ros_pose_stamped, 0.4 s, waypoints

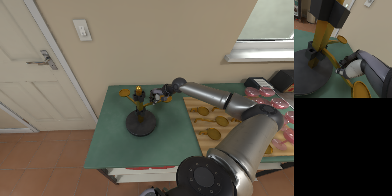R 458 -346 138, 3 29 -96, 99 9 6, 3, tips 13 28 104, 19 44 106, 4 43 105, -11 41 102. Base. Head -37 46. Camera 115 -51 641, 56 -41 -72, -60 -80 0
pose: {position: {x: 0.4582, y: -0.3458, z: 0.1377}, orientation: {x: -0.665, y: -0.733, z: -0.118, w: 0.085}}
gripper: {position: 0.0031}
thumb: {thumb_x: 0.0130, thumb_y: 0.0279, thumb_z: 0.1045}
index: {index_x: 0.0187, index_y: 0.0438, index_z: 0.1058}
middle: {middle_x: 0.0038, middle_y: 0.0434, middle_z: 0.1049}
ring: {ring_x: -0.0109, ring_y: 0.0407, ring_z: 0.1019}
base: {forward: 0.0000, left: 0.0000, turn_left: 0.000}
head: {pan: -0.641, tilt: 0.802}

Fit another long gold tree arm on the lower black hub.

pose: {position: {x: 0.4583, y: -0.3453, z: 0.1376}, orientation: {x: -0.665, y: -0.733, z: -0.116, w: 0.085}}
gripper: {position: 0.0151}
thumb: {thumb_x: 0.0130, thumb_y: 0.0211, thumb_z: 0.1041}
index: {index_x: 0.0186, index_y: 0.0539, index_z: 0.1061}
middle: {middle_x: 0.0038, middle_y: 0.0514, middle_z: 0.1047}
ring: {ring_x: -0.0110, ring_y: 0.0499, ring_z: 0.1021}
base: {forward: 0.0001, left: 0.0001, turn_left: -0.001}
